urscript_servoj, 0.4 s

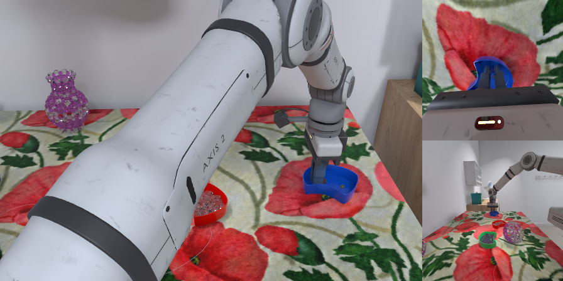R joints -58 65 64 0 51 58, 423 587 18, 0 0 -100, 0 100 0, 9. Torso joints 489. Camera 182 -152 590, 2 84 -54, 100 -3 -1
servoj([-1.0168, 1.1430, 1.1117, -0.0017, 0.8895, 1.0184])
rq_move(234)
set_torso([0.489])

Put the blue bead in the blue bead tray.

rq_move(216)
